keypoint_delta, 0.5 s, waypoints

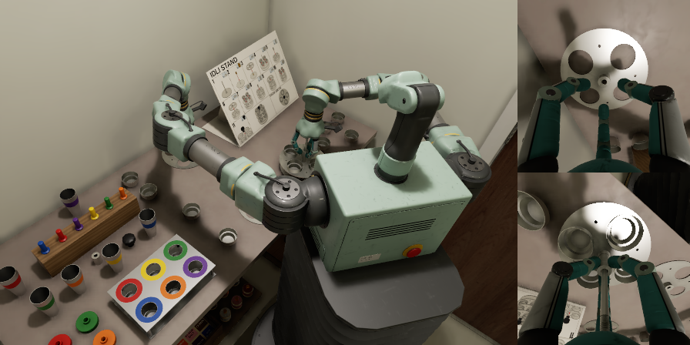R 201 889 969, -2 100 0, -59 -1 -80, 15, tips 0 -14 146, 13 8 146, -15 9 146. L -231 912 1030, 0 100 0, 93 0 -37, 47, tips 0 32 146, 27 -15 146, -27 -16 146. Base. Camera 969, 3 72 70, 100 -4 0

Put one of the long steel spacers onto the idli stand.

R499498499504500507499501500t500498500i502501500m498501500 L501530499489500505510500497t500493501i495503501m506503501 B500500500
